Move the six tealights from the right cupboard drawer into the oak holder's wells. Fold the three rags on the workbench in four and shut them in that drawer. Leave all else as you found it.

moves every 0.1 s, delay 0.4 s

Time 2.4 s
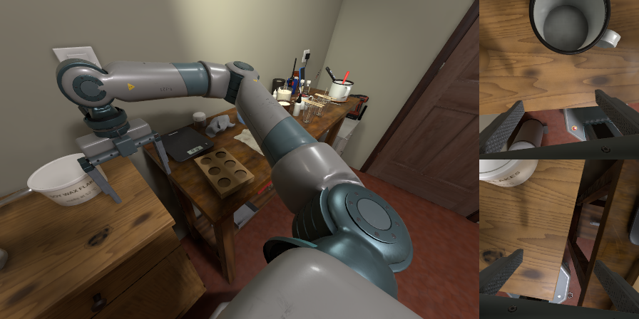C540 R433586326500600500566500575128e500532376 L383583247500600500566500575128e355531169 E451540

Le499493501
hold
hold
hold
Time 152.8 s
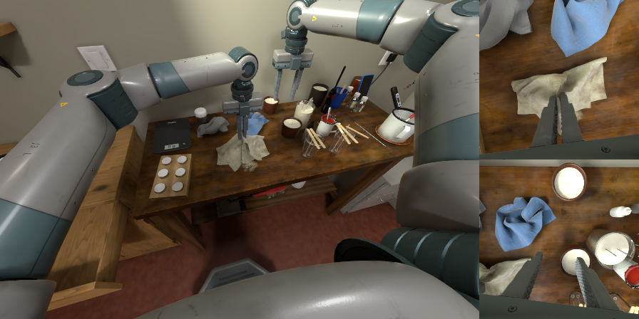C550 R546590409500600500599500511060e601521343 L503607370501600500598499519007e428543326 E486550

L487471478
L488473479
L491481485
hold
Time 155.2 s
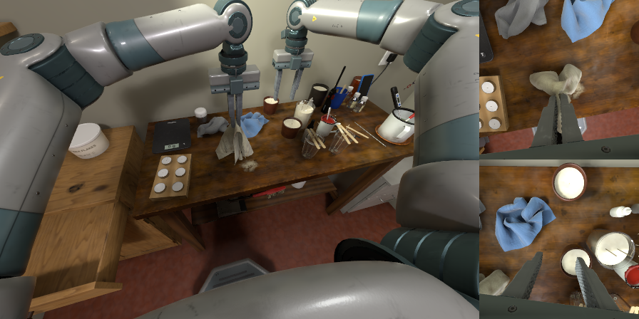C550 R546590409500600500599500511060e601521343 L497585359501600500598499519007e420529323 E486550

L501500495500507500500
L503501491500515500500
L505503487500521500500
L506504486500523500500
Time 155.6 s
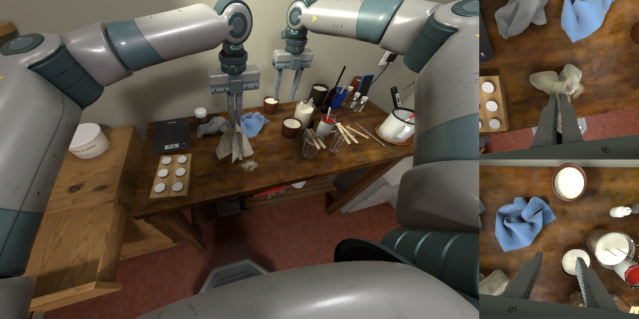C550 R546590409500600500599500511060e601521343 L497585359501600500598499519007e420529323 E486550

L506504486500523500500
L506504487500524500500
L506503487500524500500
L506503486500524500500
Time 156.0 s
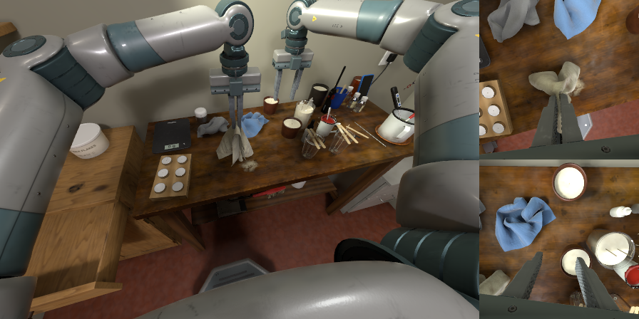C550 R546590409500600500599500511060e601521343 L498585357501600500600499506007e420530323 E486550

L506503486500523500500e503503501
L506504486501523500500
L506504487501523500500
L506504486500523500500
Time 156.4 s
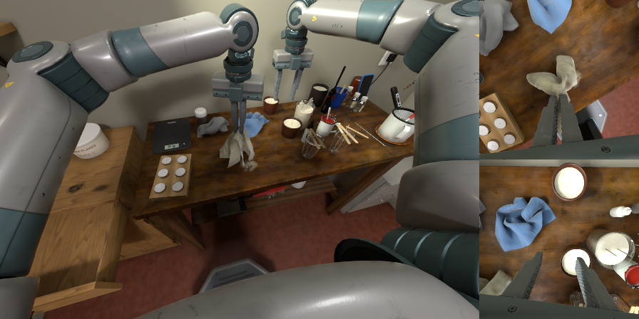C550 R546590409500600500599500511060e601521343 L500587353501600500598499478007e421532324 E486550

L506504487500523500500
L506504487500523500500
L506504487500524500500
L506504486500523500500
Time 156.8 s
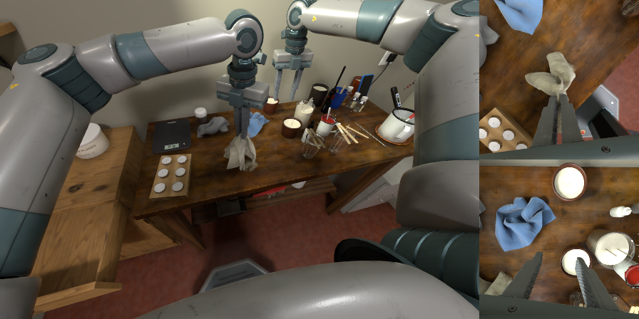C550 R546590409500600500599500511060e601521343 L502589349501600500588500453007e421533324 E486550

L506504486500523500500
L506503486500523500500
L505503487500523500500
L505504487500524500500
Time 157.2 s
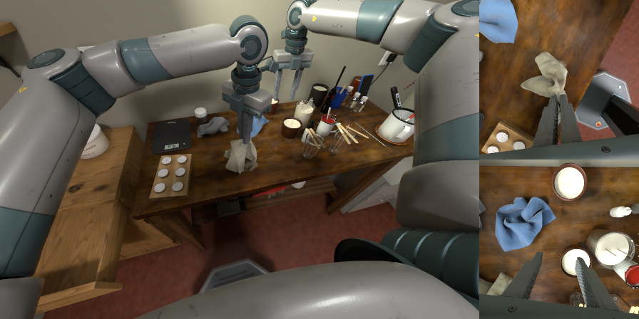C550 R546590409500600500599500511060e601521343 L505590345501600500572500430005e423535325 E486550

L505506489500524500495
L504509492500522500500
L502515499500515500500
L499521507500508500500
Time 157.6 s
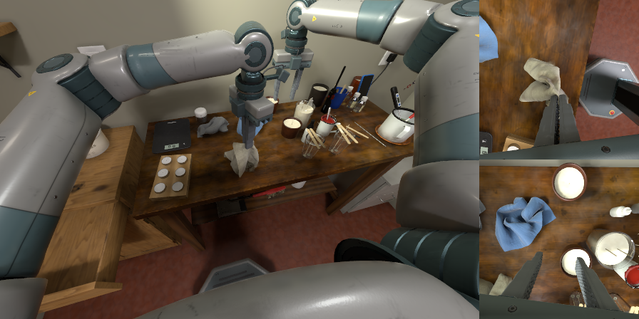C550 R546590409500600500599500511060e601521343 L507592341501600500550500414003e424537325 E486550

L496524515
L494524520e496513500
Re497499501 L493522524
L492519525
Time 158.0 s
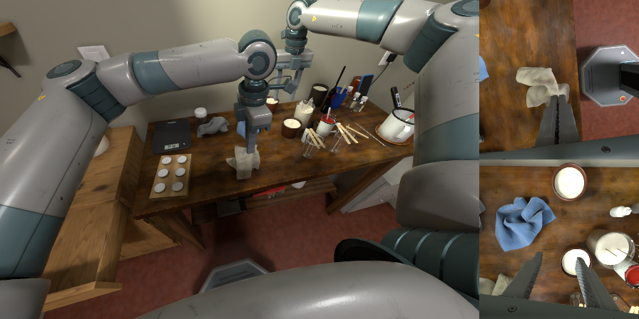C550 R546590409500600500599500511060e601521343 L508595339500600500527500404002e425540326 E486550

L492518525
L492519525
L492520527
L493520528
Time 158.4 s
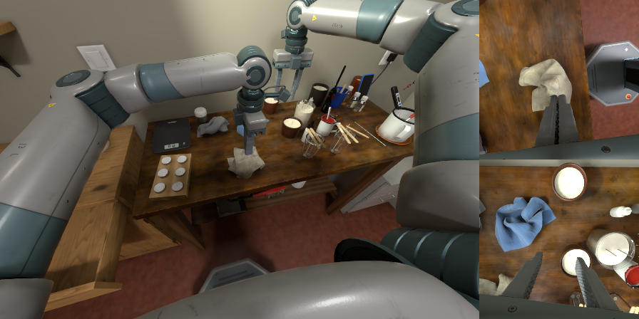C550 R546589409500600500599500511060e601521343 L507603345500600499525499403002e425544326 E486550

L493521529
L492521528
L492521529
L491521529
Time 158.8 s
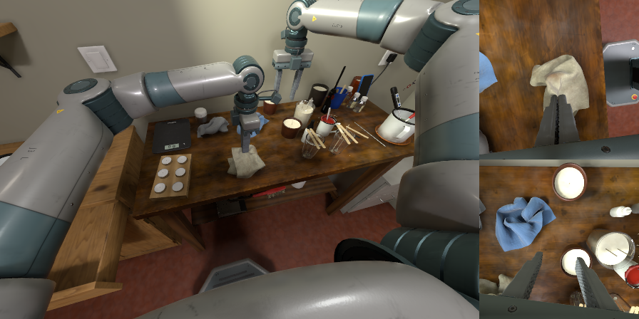C550 R546590409500600500599500511060e601521343 L505610354500600499525499403002e424548326 E486550

L492522528
L492521528
L492520526
L493518523
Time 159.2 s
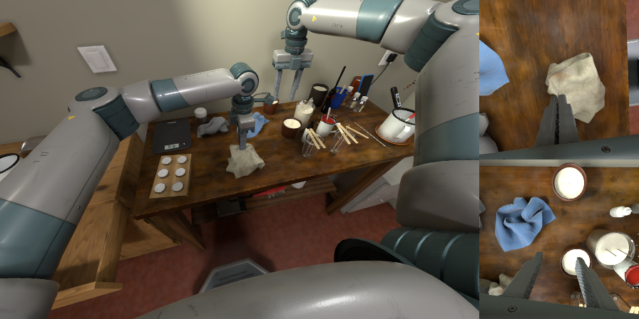C550 R546590409500600500599500511060e601521343 L502617364500600499525499403002e426553326 E486550

L495512515
hold
hold
hold
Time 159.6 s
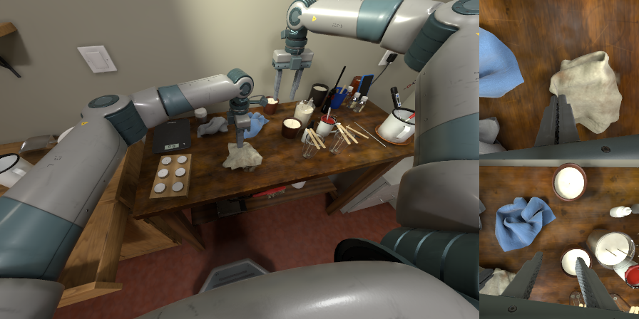C550 R546590409500600500599500511060e601521343 L500625374500600499525499403002e429557326 E486550

hold
hold
L500499499501500500528
hold
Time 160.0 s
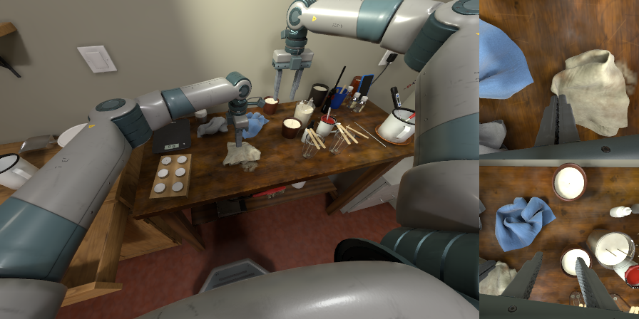C550 R546590409500600500599500511060e601520343 L499628378500600500525500403002e430559326 E486550

hold
hold
hold
hold
hold
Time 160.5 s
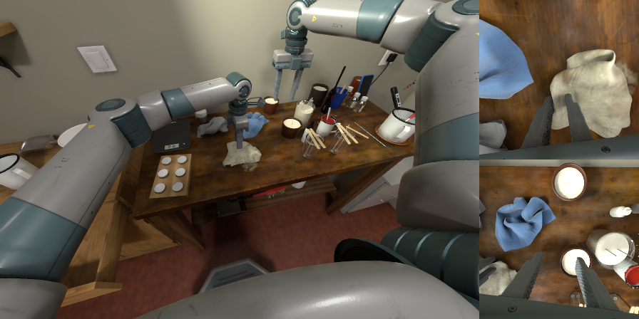C550 R546590409500600500599500511060e601521343 L499628378500600500525500403030e430559326 E486550

hold
hold
hold
hold
L499499498
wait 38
L499497499
L499489499
L499480499
L499474498
L500473496500499500500
L500477493500493500500e501488501
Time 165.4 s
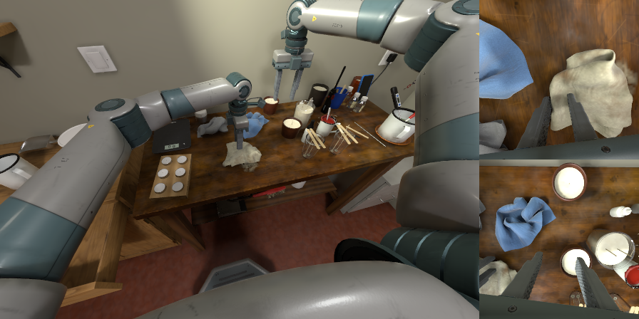C550 R546590409500600500599500511060e601521343 L499628378500600500525500403030e430559326 E486550

L501482489500487500500e498490500
L501487487500482500500e497492500
L501490485499479499503
L502492484499479499500
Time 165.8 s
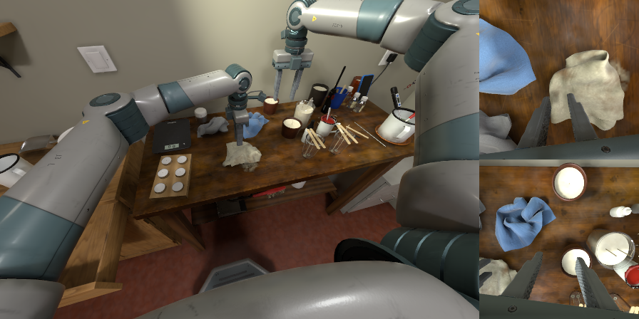C550 R546590409500600500599500511060e601521343 L499621378500600501525500403030e430555327 E486550

L502491484500479500500
L502492484500479500500
L501492484500478500500
L501492484499478500500
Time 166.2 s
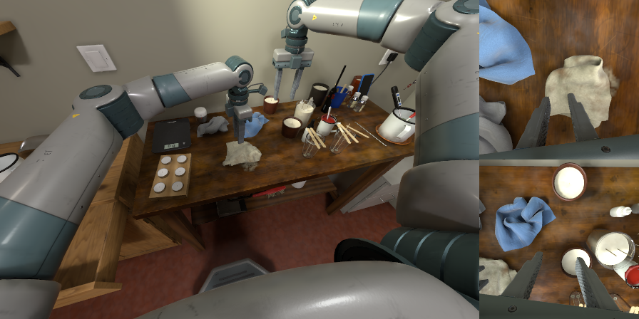C550 R546589409500600500599500511060e601520343 L499615374500600501542500409033e428551327 E486550

L501492483499479500503
L502492484500479500500
L502492484500479500500
L502492484500479500500
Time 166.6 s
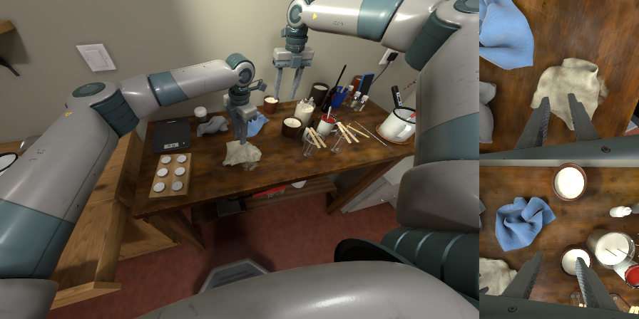C550 R546588409500600500599500511060e601520343 L500613369501600501563500423033e426550326 E486550

L502492484499480500500
L501494488500486500500
hold
hold
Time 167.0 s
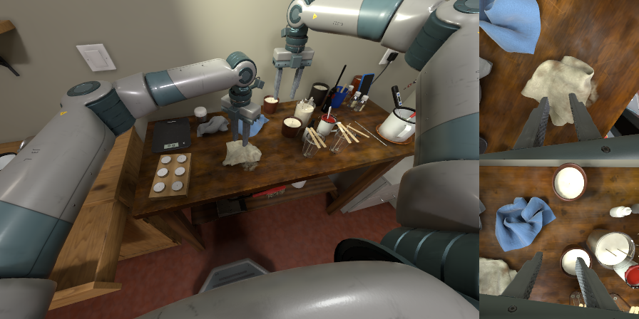C550 R546588409500600500599500511060e601520343 L501610364500600501581500441036e425549326 E486550

hold
hold
L498504495500492500500
L497508491500484500500
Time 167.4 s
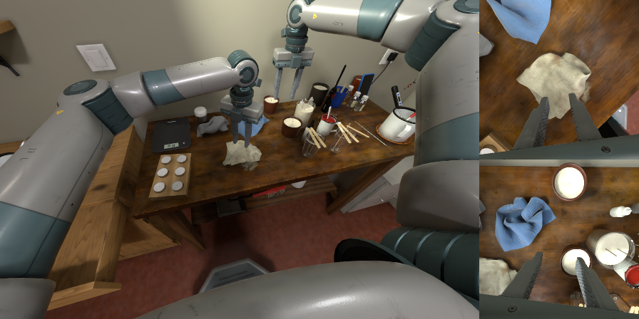C550 R546588409500600500599500511060e601520343 L502608361500600501590500456036e424548326 E486550

L496512488499478500500
L496513487499476500500
L496513487500476500500
L496513487500476500500
L496513487500476500500
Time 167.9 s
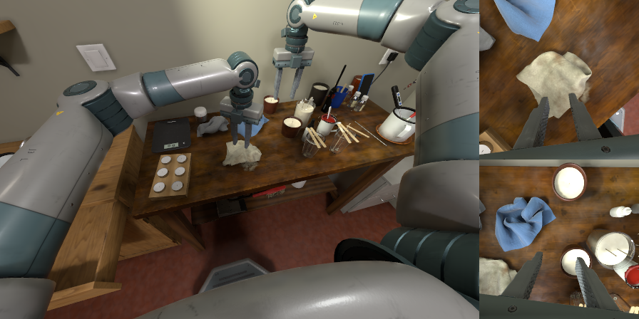C550 R546588409500600500599500511060e601520343 L501610360500600500593500464036e423549326 E486550

L496513487500476500500
L496513488500476500500
L497514489500478500500
L497516491500484499500e497510499
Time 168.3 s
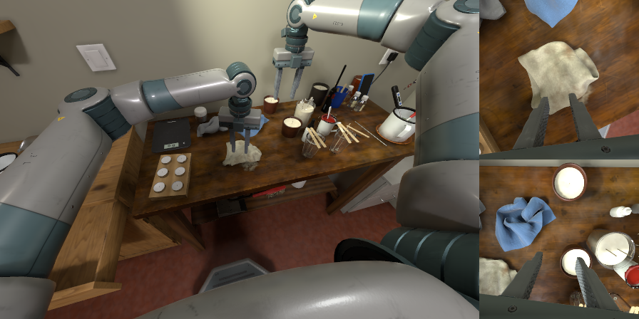C550 R546588409500600500599500511060e601520343 L500614356500600500600500491036e421552325 E486550

L498518493
L499519496
L499518498
L500516498
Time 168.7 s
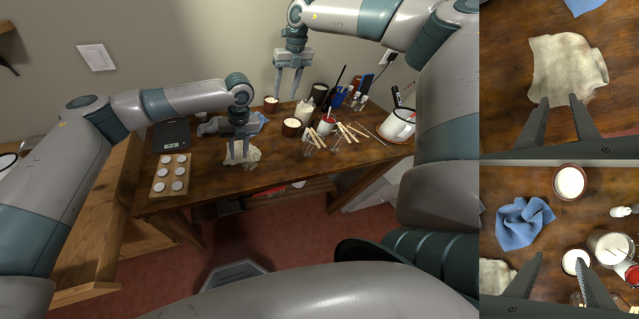C550 R546588409500600500599500511060e601520343 L499619352500600500598500519036e419556325 E486550

L499513498
L499510499
L498508499
L498506499
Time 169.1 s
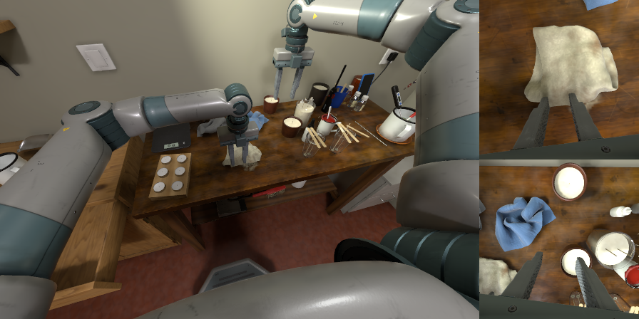C550 R547588409500600500599500511060e601520343 L499625351501600500597499526036e418560324 E486550

hold
L498506499499500501500
hold
hold
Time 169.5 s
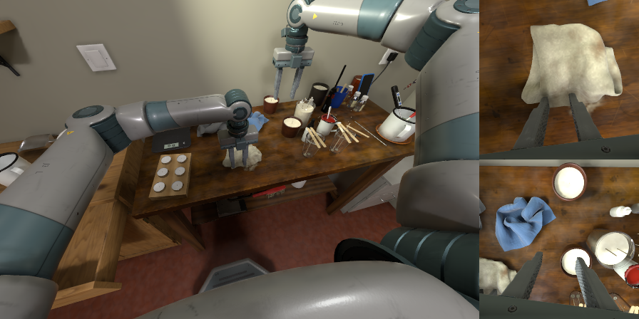C550 R546588409500600500599500511060e601520343 L499629351501600500597499526036e418562324 E486550

hold
L498505499499500501493
L498505499499500501490
L498504499
L498503499500500501490
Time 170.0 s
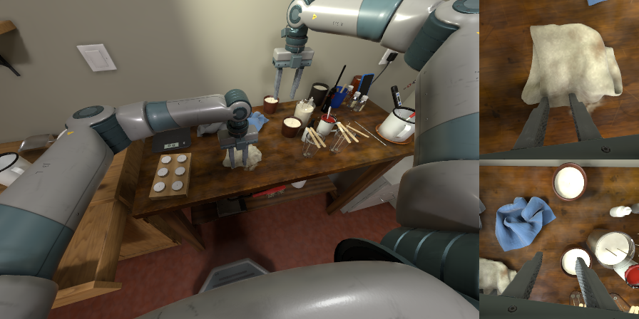C550 R546588410500600500599500511060e601520344 L499629351501600500597499526036e418562325 E486550

L498503499500500501490
L497502499500500501496
hold
L497501498499500501493
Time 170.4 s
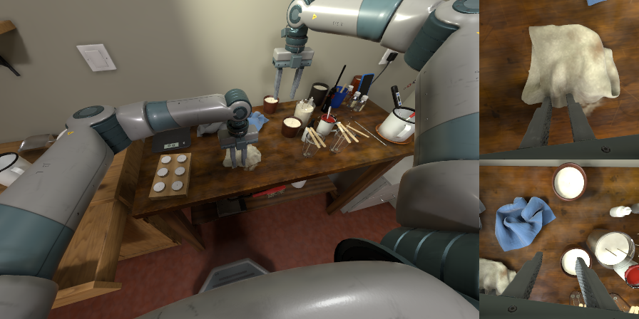C550 R546588410500600500599500511060e601520344 L499628351501600500597499526026e418562325 E486550

L498501498499500501493
L498502498500500501495
hold
L498502499500500500500
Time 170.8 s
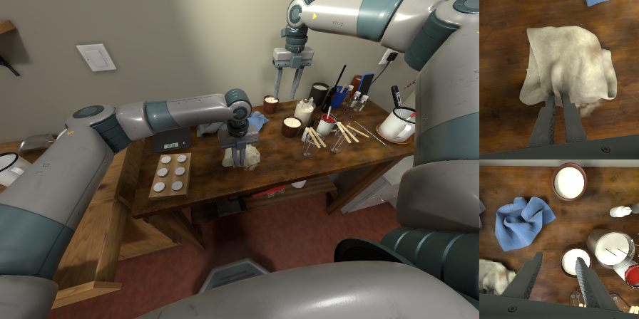C550 R546588409500600500599500511060e601520343 L499628351501600500597499526014e418562324 E486550

hold
hold
hold
L498493498
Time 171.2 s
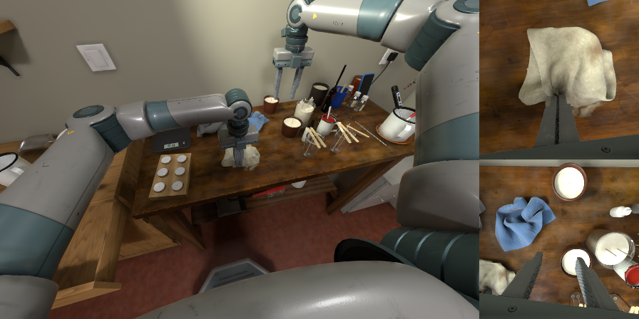C550 R546588409500600500599500511060e601520343 L499628351501600500597499526002e418561324 E486550

L498485498
L499478499
L500475499
L500474498
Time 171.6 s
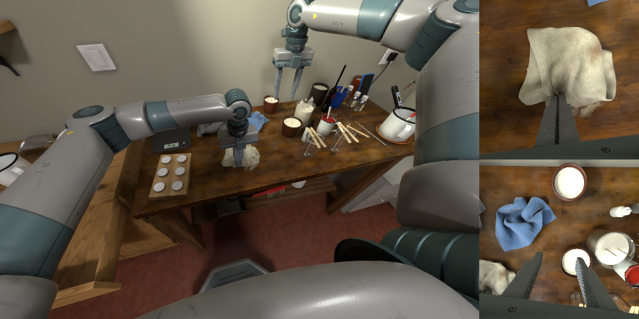C550 R546588409500600500599500511060e601520343 L499628351501600500597499526002e418562324 E486550

L499475498
L499482499
hold
hold
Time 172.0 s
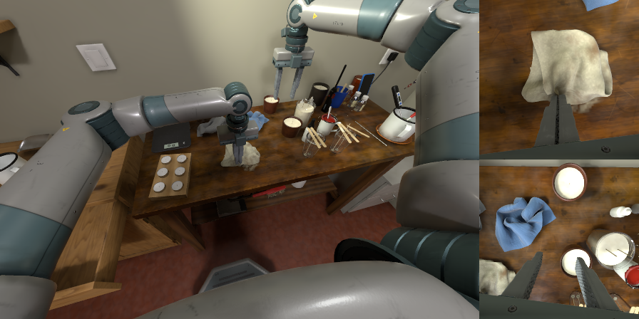C550 R546588409500600500599500511060e601520343 L499623351501600500597499526002e418558324 E486550

hold
hold
hold
hold
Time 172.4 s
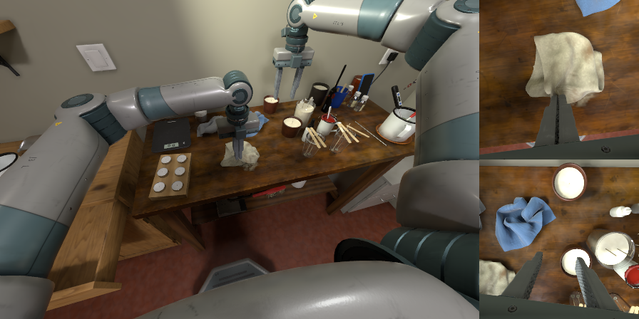C550 R546588409500600500599500511060e601520343 L499617351501600500597500526002e418555325 E486550

R498499487499498506500 L500479501
R497499476498496511500 L501460503
R498498466497494515500 L503443505e509464502
R497497463497494517500 L504439504e510461501
R496497463497493517500 L503438504e511460500
R495499463496493517500 L502440505e509455497
R495498464496493517500 L501441505e510450495
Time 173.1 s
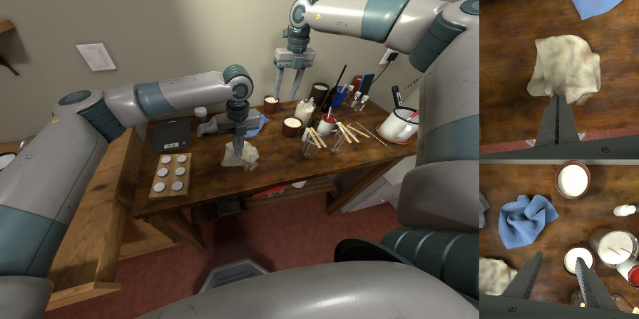C550 R546588406495600499599505513060e605521341 L499611351501600500597499526002e419552325 E486550

R495498463496493517500 L501443505e511453494
R496497464496494517500 L502447503501500497500
R496498465496494517500 L503452501502500494500
R494500469497497517500 L502457500503500492500
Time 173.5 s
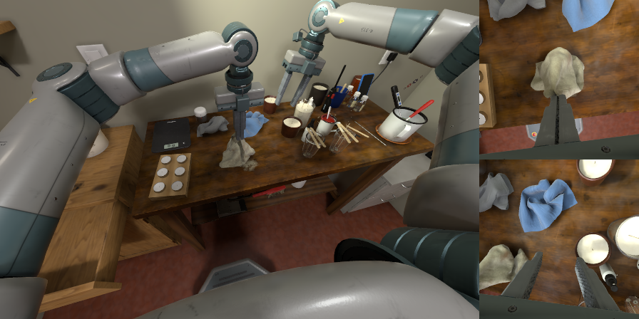C550 R545588395476597495595524520060e618526335 L500591354500600500597500526002e421538325 E486550

R491502472498500517497 L501461500503500491500
R490503475498502517500 L501462500502500490500
R490504477498503516500 L502462500502500490500
R490504479499503516500 L503462499503500490500
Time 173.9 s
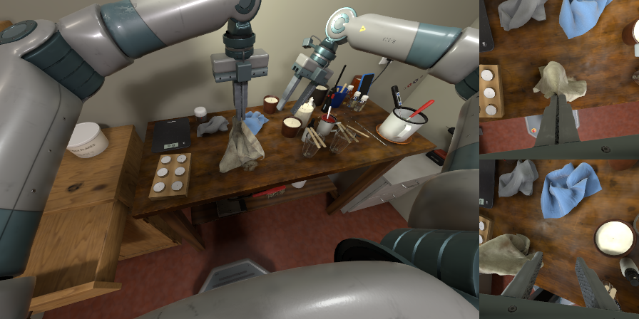C550 R544588383459590488587543525060e629532328 L501573355503600500597497526002e422524323 E486550

R489505479499503516495 L503462499503500490500
R490505479499503517500 L502461499503500490500
R490504479499504517500 L501461499503500490500
R490504479499504517500 L501462499503500491500e493488494
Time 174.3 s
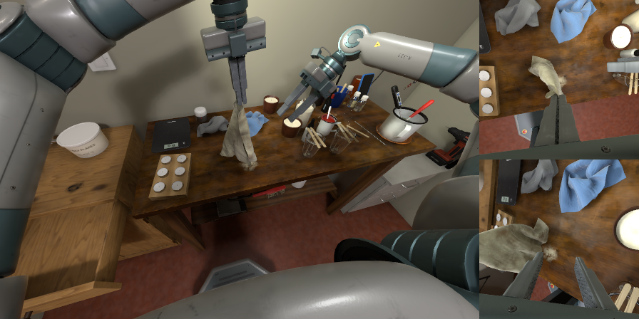C550 R541589374442580487577560524057e638539320 L502560356514599503596486525002e419520321 E486550

R491504479499503516500 L502464499502500491500e494488494
R493502485499502511500 L501474499e497492496
L500485499501500496500
R498499497
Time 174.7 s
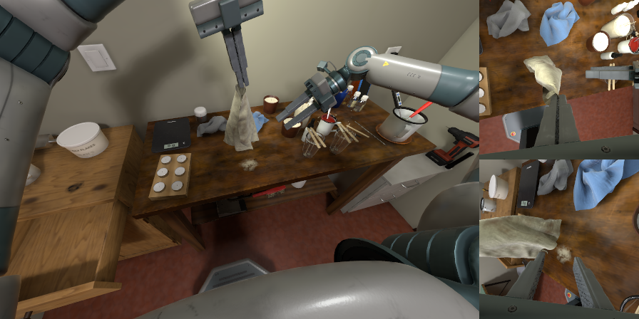C550 R538591368427567489565573520052e644545312 L503547356525597507593474525002e415517319 E486550

L499499499
hold
hold
hold
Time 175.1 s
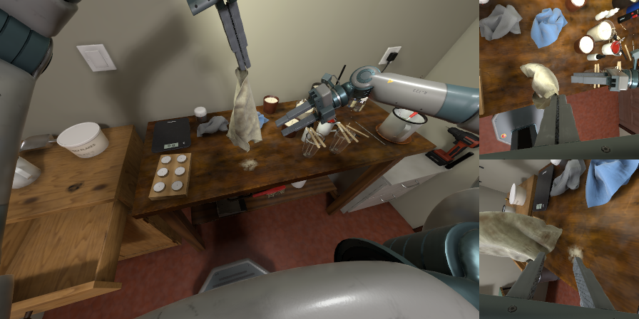C550 R535592363418556490554582518052e648549307 L504538356532594508591467524002e413513318 E486550

hold
L499499498
L499499497
hold
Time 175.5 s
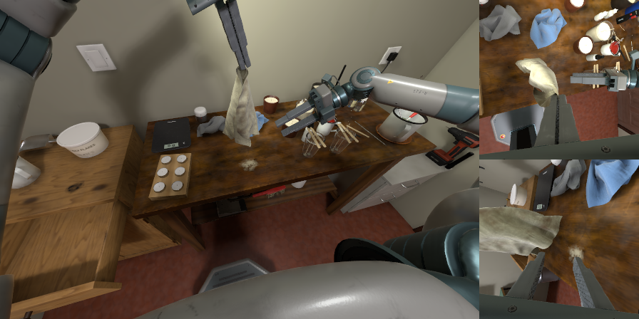C550 R536592363418556490554582517052e648549306 L504538356533594509591466524002e413513317 E486550

hold
hold
hold
hold
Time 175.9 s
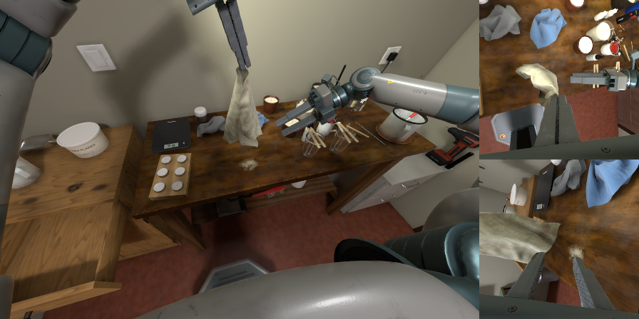C550 R535592363418556490554582517052e648549306 L504538356533594509591466524002e413513317 E486550

hold
hold
hold
hold
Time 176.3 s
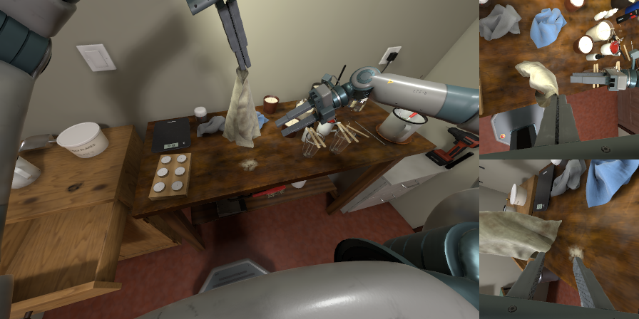C550 R535592363418556490554582517052e648549306 L504538356533594509591466524002e413513317 E486550

hold
hold
hold
hold
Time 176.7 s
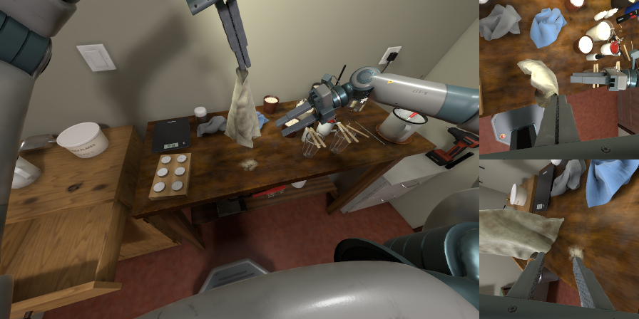C550 R535592363418556490554582517052e648549306 L504538356533594509591466524002e413513317 E486550

hold
hold
hold
hold
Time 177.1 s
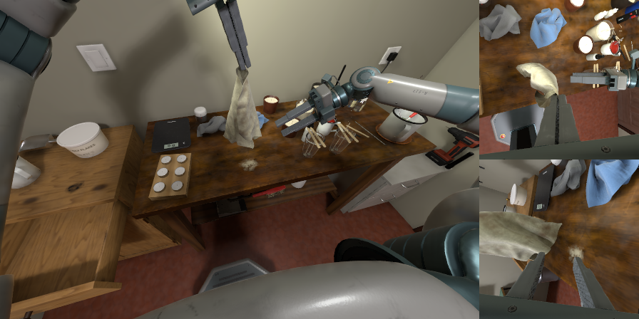C550 R535592363418556490554582517052e648549306 L504538356533594509591466524002e413513317 E486550

hold
hold
hold
hold
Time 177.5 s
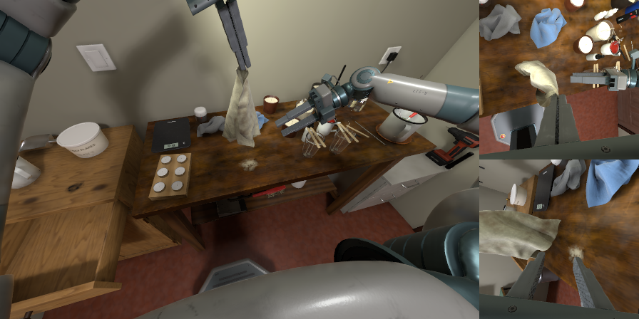C550 R535592363418556490554582517052e648549306 L504538356533594509591466524002e413513317 E486550

hold
hold
hold
hold
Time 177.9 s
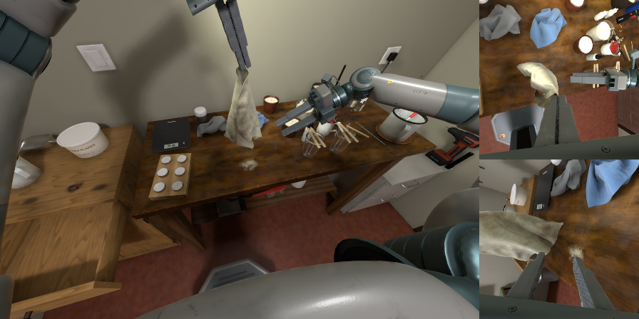C550 R535592363418556490554582517052e648549306 L504538356533594509591466524002e413513317 E486550

hold
hold
hold
hold
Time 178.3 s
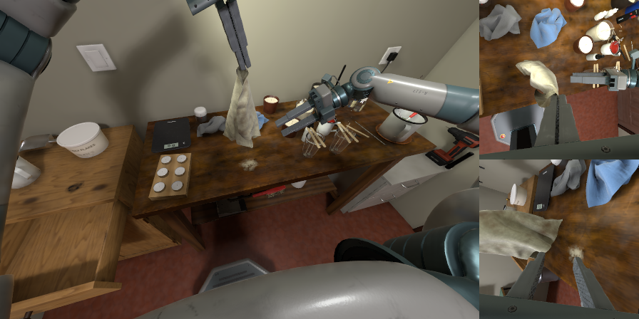C550 R535592363418556490554582517052e648549306 L504538356533594509591466524002e413513317 E486550

hold
hold
hold
hold
